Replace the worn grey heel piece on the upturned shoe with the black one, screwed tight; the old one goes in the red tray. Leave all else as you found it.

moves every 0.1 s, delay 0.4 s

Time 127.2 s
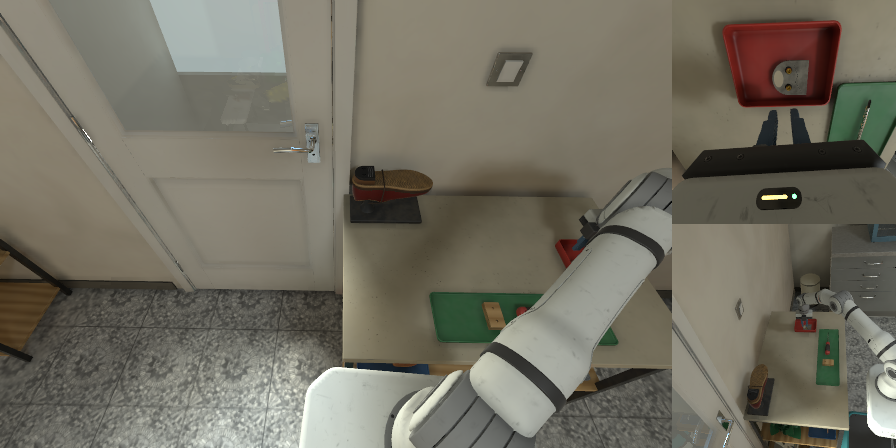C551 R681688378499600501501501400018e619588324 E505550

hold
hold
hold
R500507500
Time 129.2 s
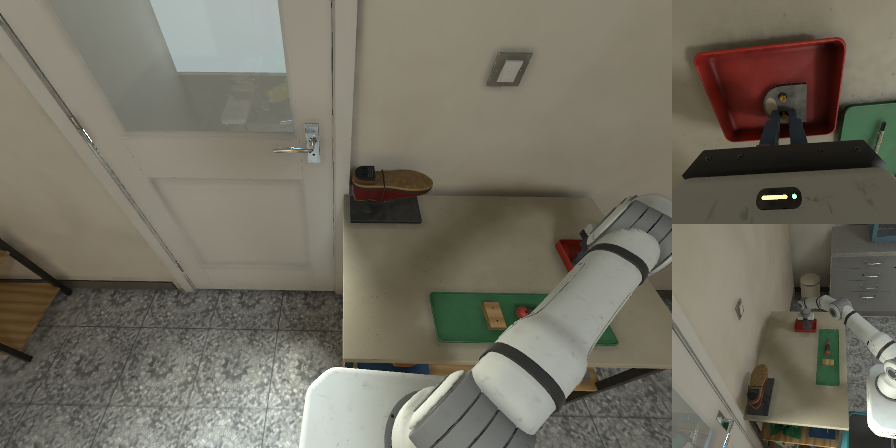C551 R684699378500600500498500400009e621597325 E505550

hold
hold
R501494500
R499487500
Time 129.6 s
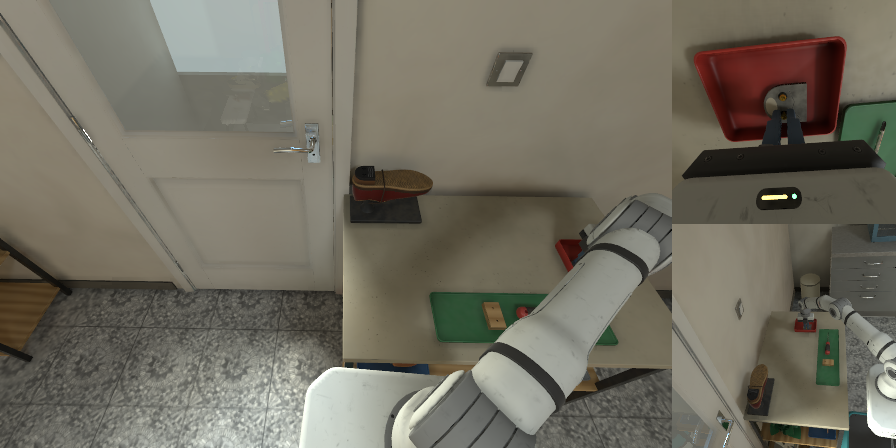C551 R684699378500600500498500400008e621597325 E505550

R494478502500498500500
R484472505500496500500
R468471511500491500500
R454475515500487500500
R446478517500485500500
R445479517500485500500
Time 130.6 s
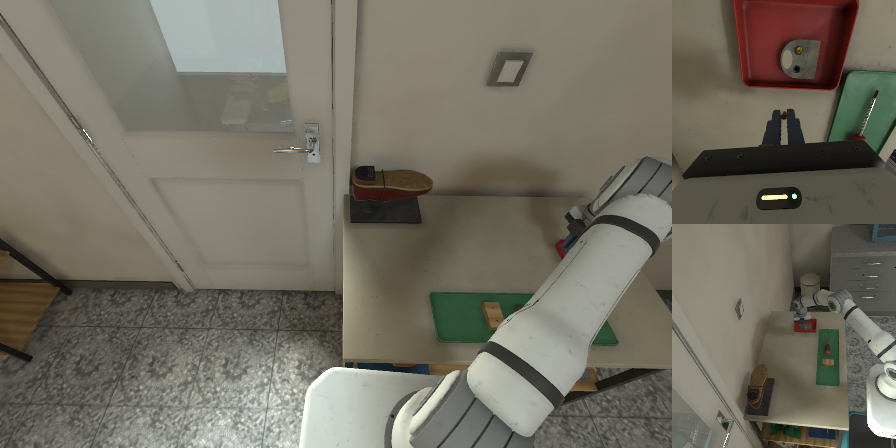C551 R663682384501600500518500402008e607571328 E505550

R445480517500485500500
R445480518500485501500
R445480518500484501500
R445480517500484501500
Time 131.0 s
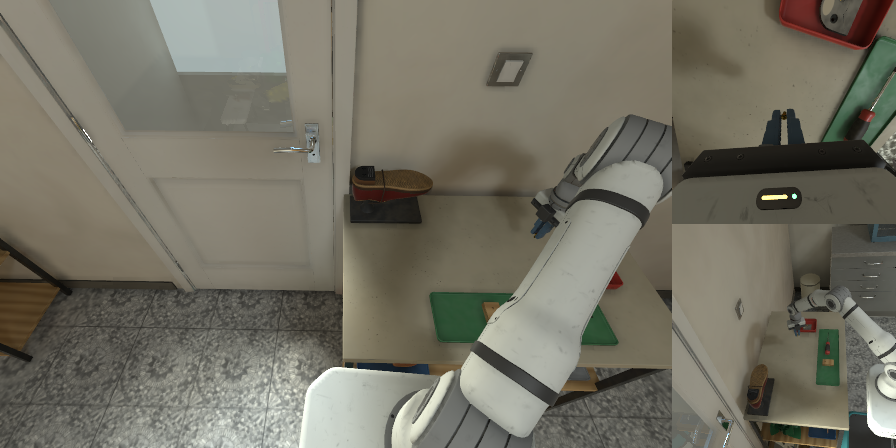C551 R640674391500600500539500408008e594559331 E505550

R445480517500485500500
R445481518499485500500
R445482519499485500500
R445482519500485501500
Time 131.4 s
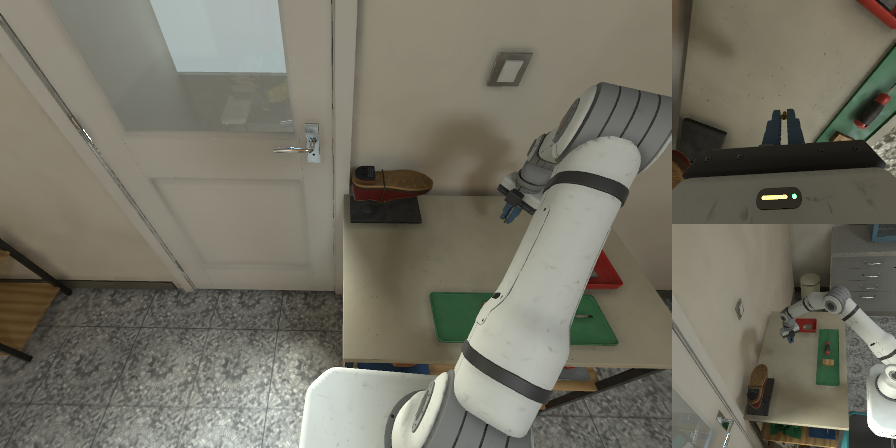C551 R618666398500600501558500419008e581551333 E505550

R445482518500485501500
R445483519500485501500
R445483520500484500500
R445484521500484500500
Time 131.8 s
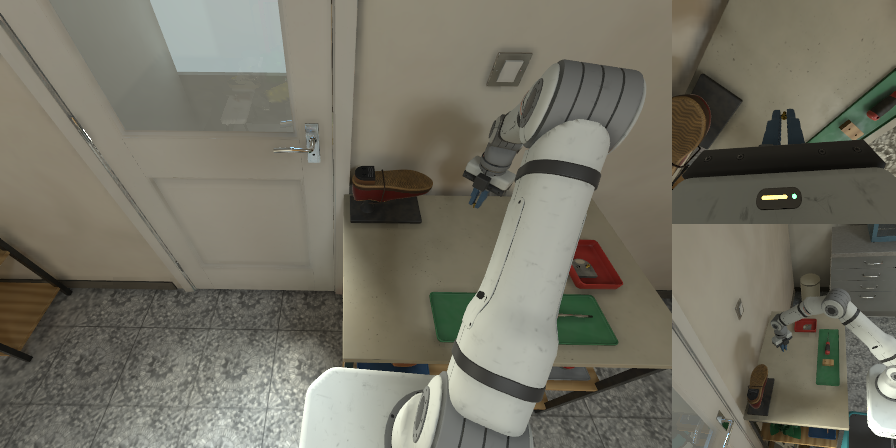C551 R595659405501600500574499433008e568546334 E505550

R445486521500484501500
R445488522500485501500
R445491524500485501500
R445493526500484500500
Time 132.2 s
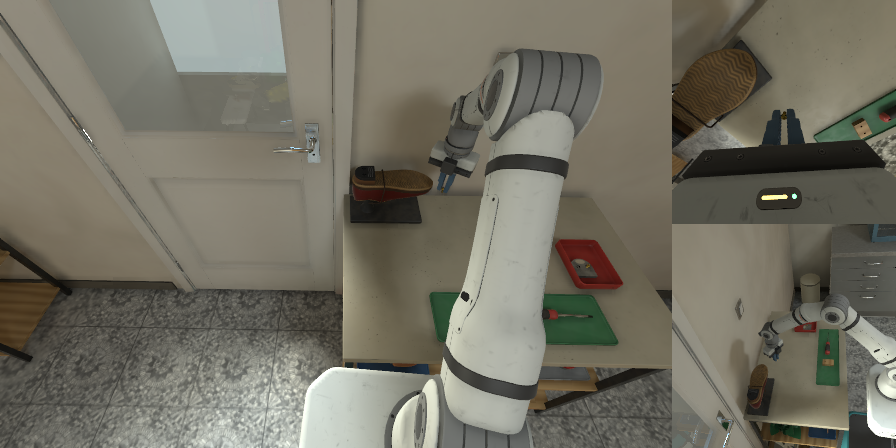C551 R572651413501600500587499451008e556545335 E505550

R447500529500484500500
R450505531501485500500
R456510530500486501500
R463511526500488501500
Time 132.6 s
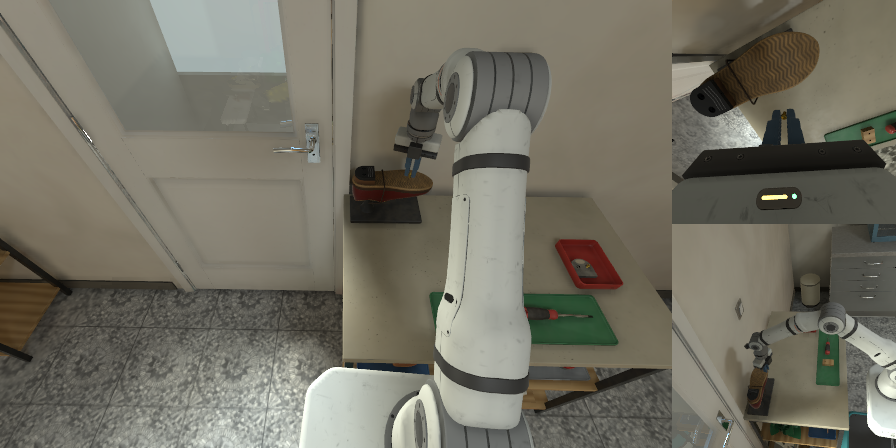C551 R549647423500600500596500471008e545549340 E505550

R475514518500492501500
R485514510501496500500
R494509504501498500500
R498503501
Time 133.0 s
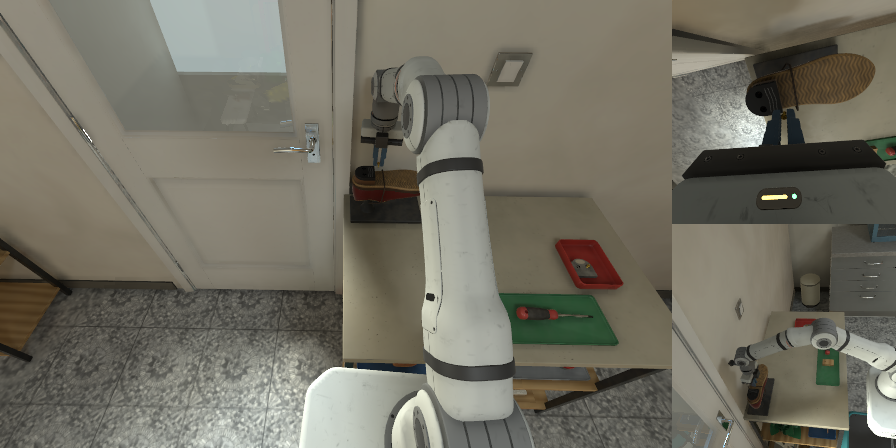C551 R529649435500600499600500492008e536562348 E505550

hold
hold
hold
hold
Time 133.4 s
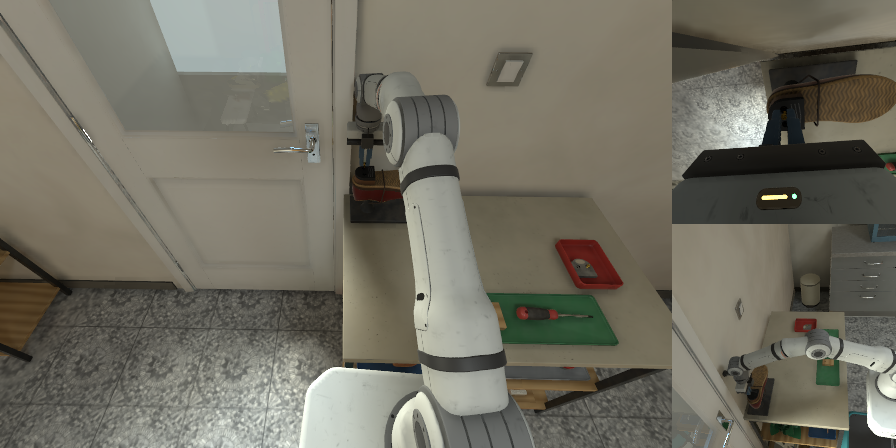C551 R523654438500600500600500499008e534567351 E505550

R500501500
R500503501
R499505501
R500505500
R500505499
R500505500
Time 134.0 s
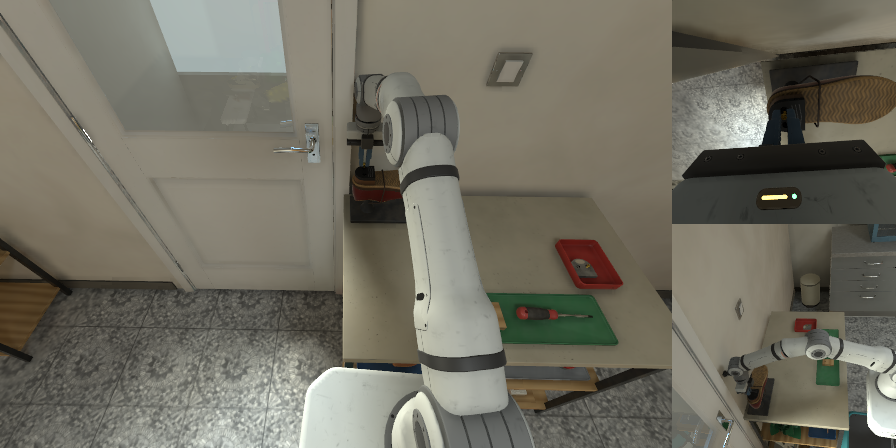C551 R523654439500600500600500499008e534567351 E505550

R500506500
R500506500
R500505499
R500499500
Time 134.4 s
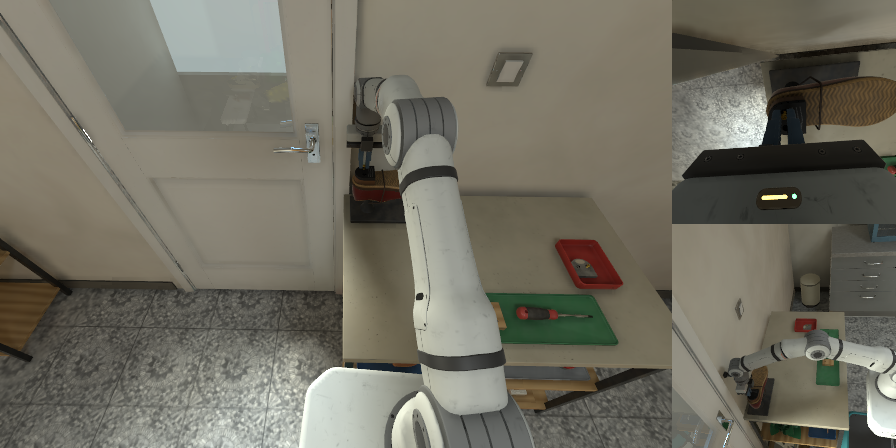C551 R523656439500600500600500498008e534568352 E505550

hold
hold
hold
hold
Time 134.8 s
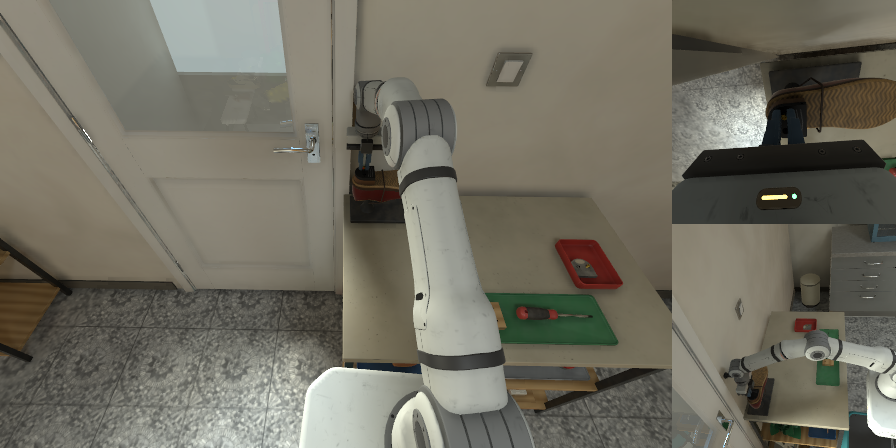C551 R523658439500600500600500498008e534568352 E505550

hold
R500499500500500500509
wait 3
R500500499
hold
hold
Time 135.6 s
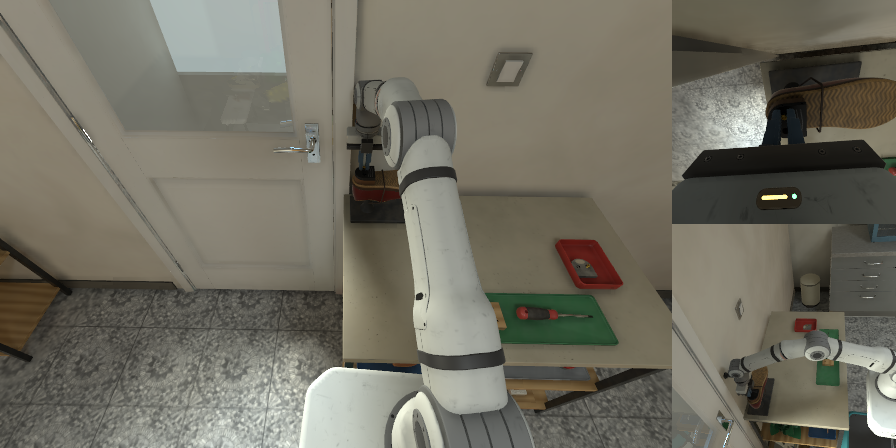C551 R524658439500600500600500498015e534568352 E505550

hold
R506489498500502500500
R514479494500504500500
R531475488500508500500
R547481482500512500500
R557488479500515500500
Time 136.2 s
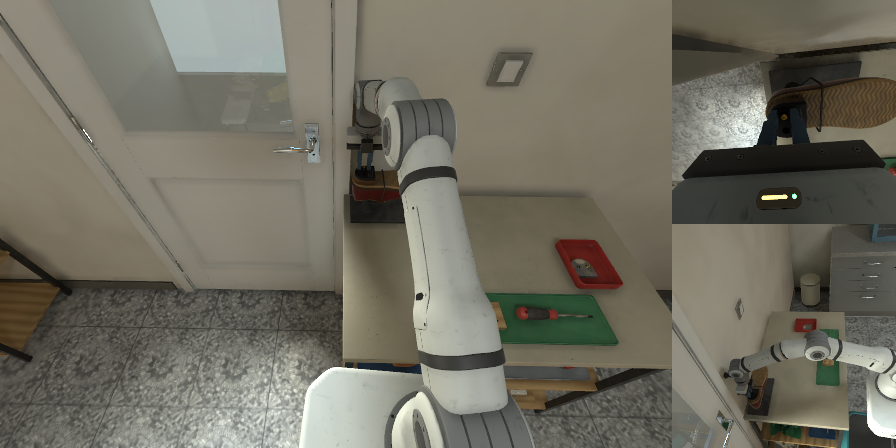C551 R524656438500600500600500498017e534567351 E505550

R558493478500516500500
R557499478500516500500
R558504478500516500500
R558508477499515500500
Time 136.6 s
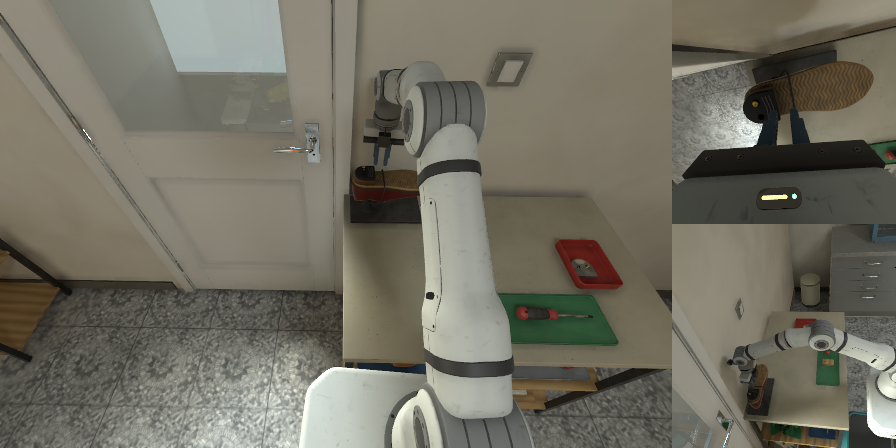C551 R541649432500600500598500482017e543557346 E505550

R558510478499515500500
R557512479500515499500
R557513478500516499500
R557514478500516499500
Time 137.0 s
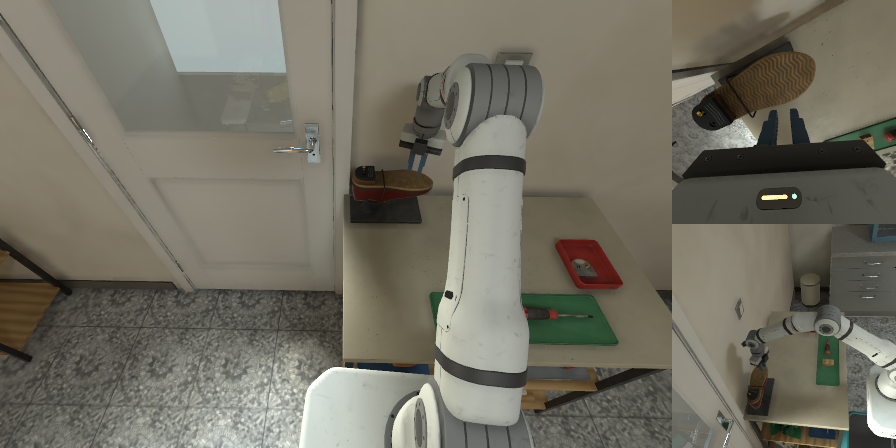C551 R565650423499600500592501461017e555551341 E505550

R556515478500515500500
R556516478500515500500
R556516479500515500500
R556517479500515499500
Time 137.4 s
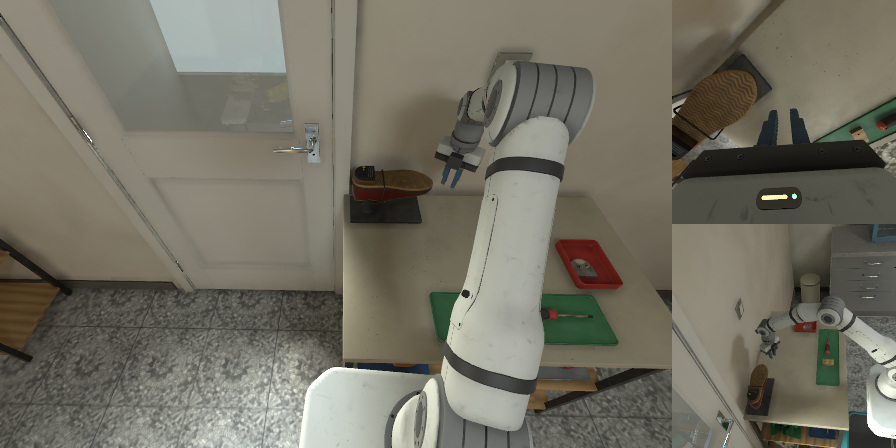C551 R589655415500600500581500441017e566550338 E505550

R556518479500515499500
R556517479500515499500
R556517478500515500500
R556517479500516500500
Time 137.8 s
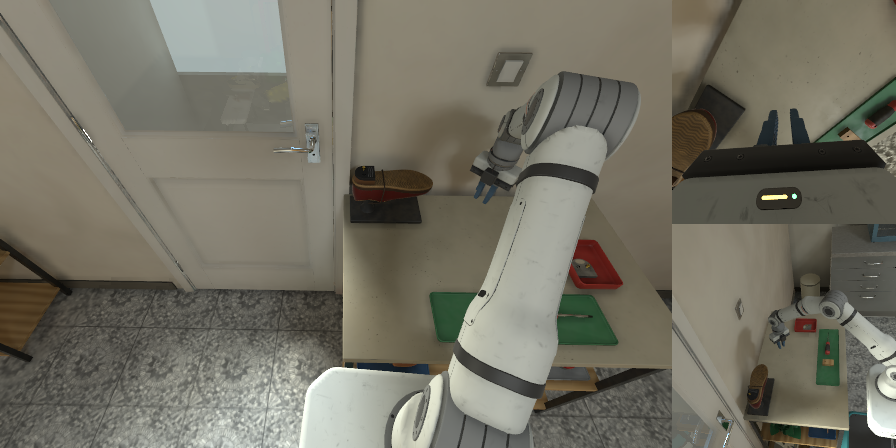C551 R612662406499600500567501425017e579553336 E505550

R556518479500516500500
R556518479500515499500
R556518478500515499500
R555518478500515500500
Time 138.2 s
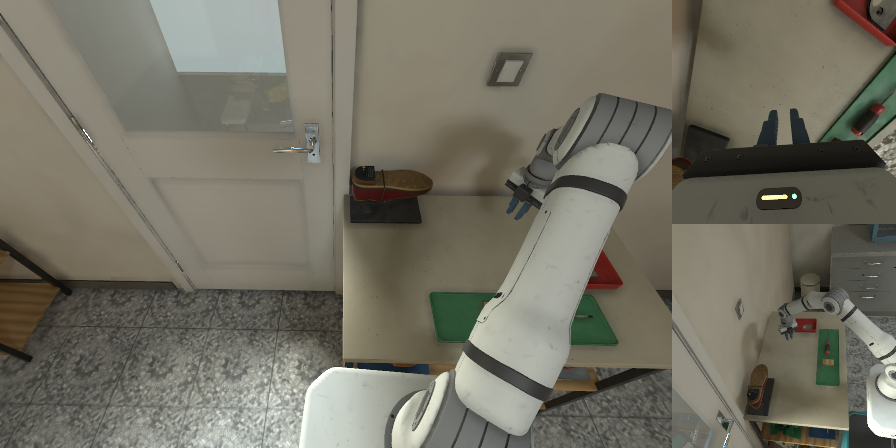C551 R635669398499600500548501413017e592560333 E505550

R556518479500515500500
R556518479500515499500
R556518479500515499500
R553519480500515499500
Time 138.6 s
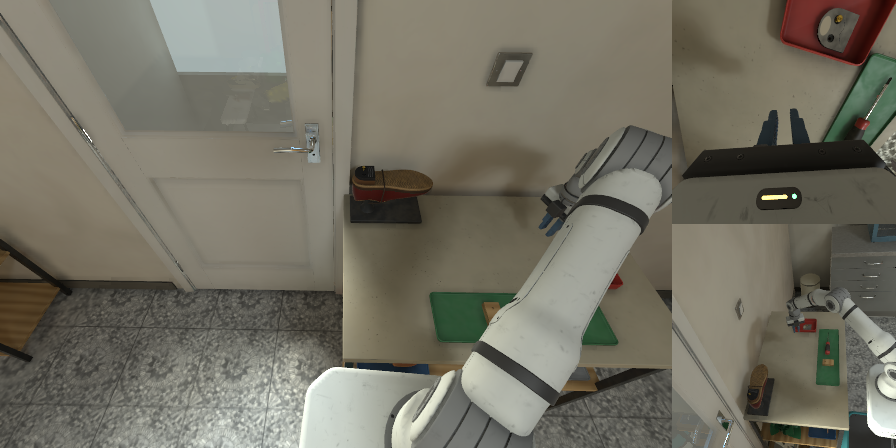C551 R658677389499600500528500404017e605571330 E505550

R549521481500513500500
R533522487500509500500
R517521493500505499500
R505512499
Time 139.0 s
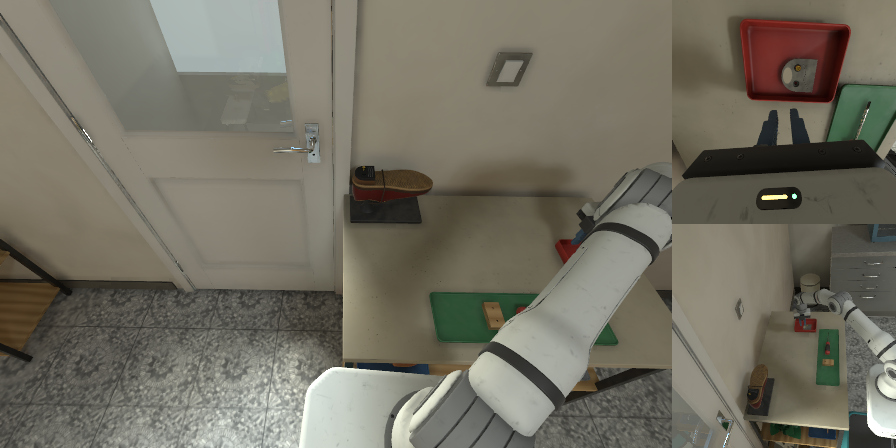C551 R681684381500600500507500400017e618587325 E505550

hold
hold
R500500500
R500501500
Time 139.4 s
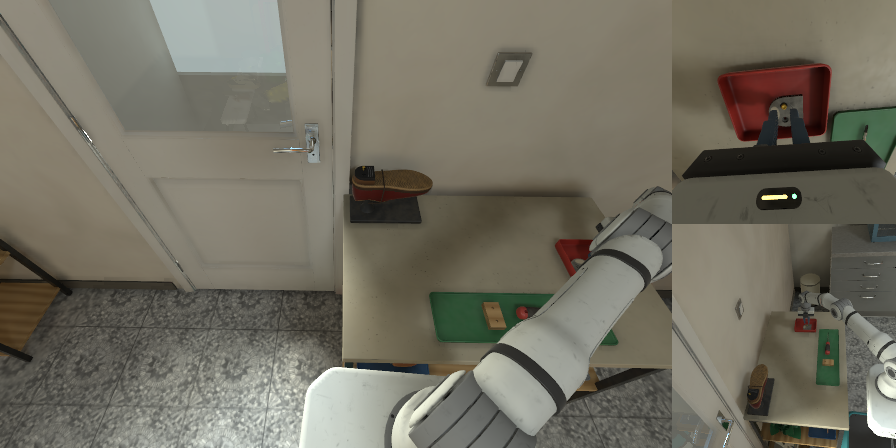C551 R691692377500600500498500400017e623600323 E505550

R500507500
R499513500
R499516501
R500514501
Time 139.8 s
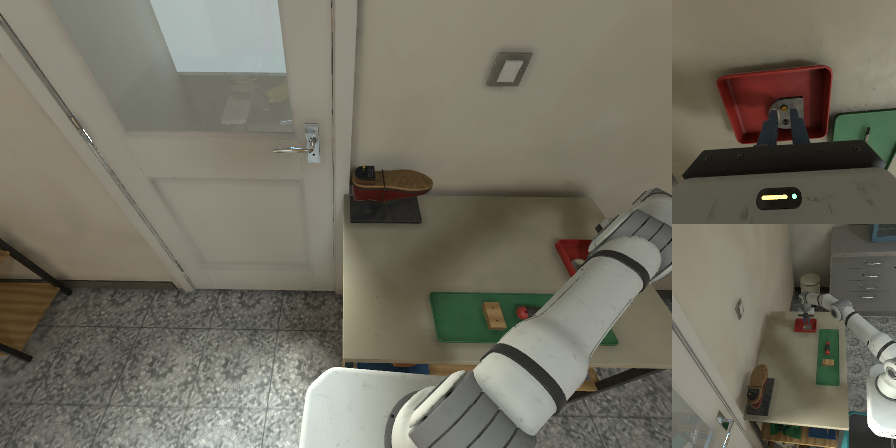C551 R691692377500600500498500400017e623601323 E505550

R500508500
hold
hold
R500500500500500500497
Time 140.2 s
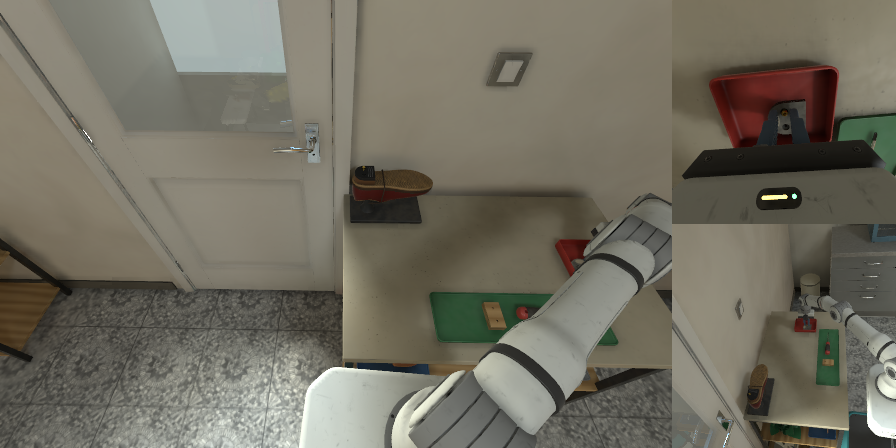C551 R691698378500600500498500400017e623605324 E505550

R500500500500500500497
hold
R500499500500500500497
hold
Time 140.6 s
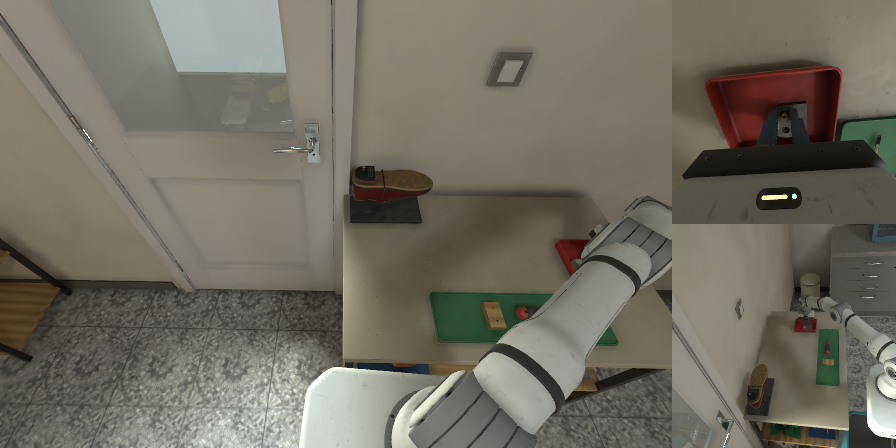C551 R691699378500600500498500400017e623606324 E505550

R500500500500500500497
hold
hold
hold
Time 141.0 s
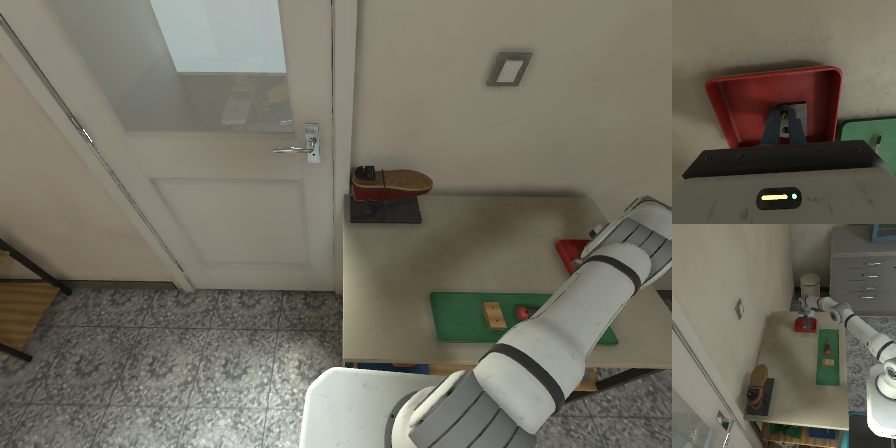C551 R691699378500600500498500400011e623606324 E505550

R500500500500500501497
hold
R500500499500500500500
hold
hold
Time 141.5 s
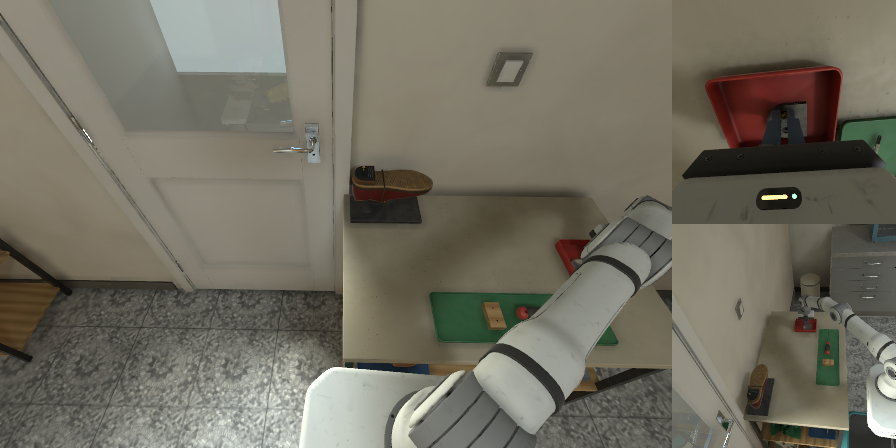C551 R691699378500600500498500400008e623606324 E505550

R500495500
R499488501
R493477503500499500500
R483471505500497500500
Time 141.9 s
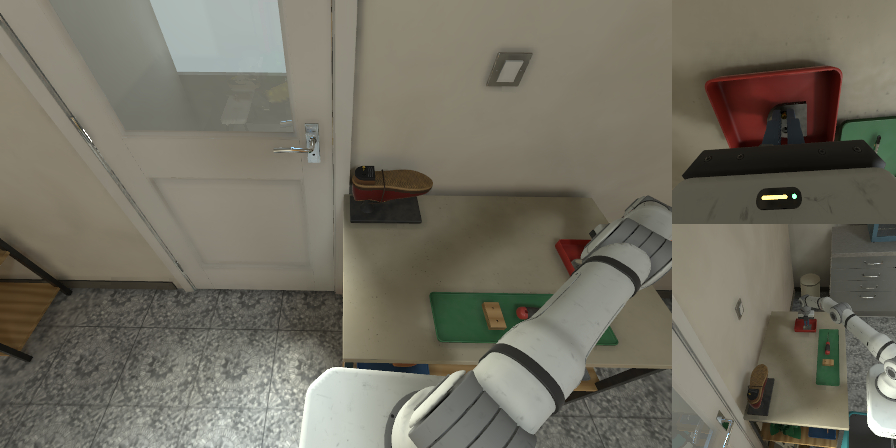C551 R691699378500600500498500400008e623606324 E505550

R467471511500494500500
R453475516500491500500
R445478518500490500500
R444479518500490500500
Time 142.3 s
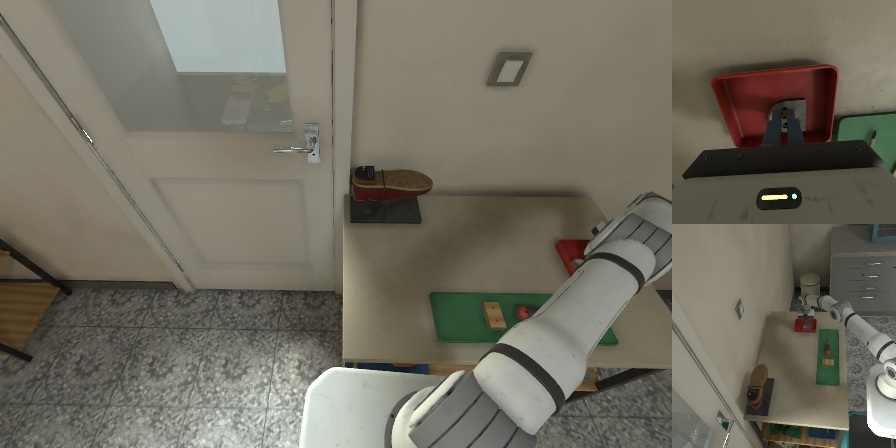C551 R689692378500600500499500400008e621596324 E505550

R444480518500490501500
R444480519499490501500
R444480519499490501500
R444480518500490500500
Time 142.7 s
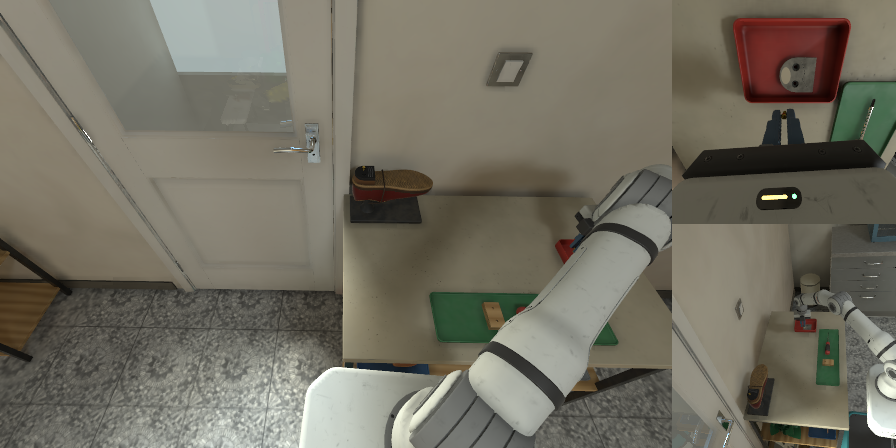C551 R670683384500600500511500401008e610576328 E505550

R445480518500490500500
R444480518500490501500
R444480519500490501500
R444480519500490501500
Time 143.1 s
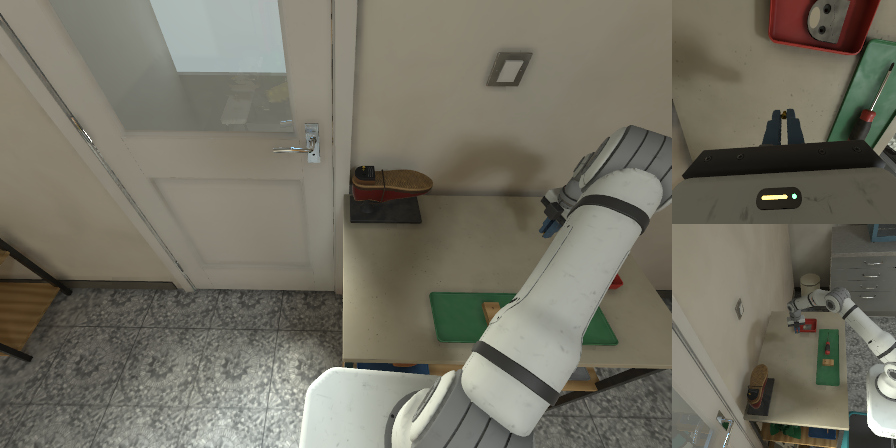C551 R647674392500600500526500403008e597563331 E505550

R444480519500489500500
R444481518500489500500
R444481518500490500500
R444481518500490501500
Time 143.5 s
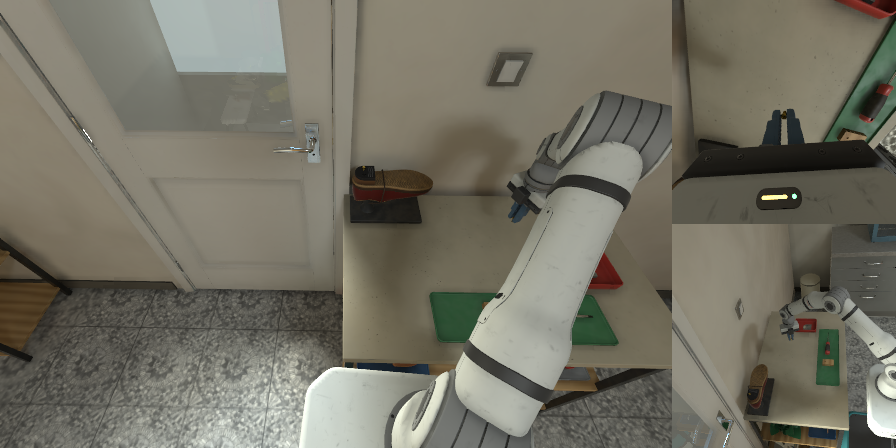C551 R623666399500600500539500408008e584554333 E505550

R444482519500490501500
R444483519500490501500
R444484519500490500500
R443484519500490500500
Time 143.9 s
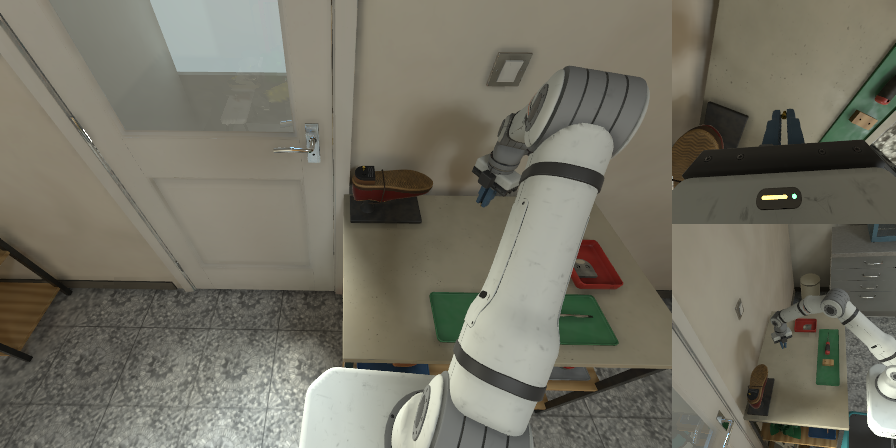C551 R600658407501600500553500415008e571548335 E505550

R443486519500489500500
R442487519500489501500
R442490519500490501500
R442493520500490501500
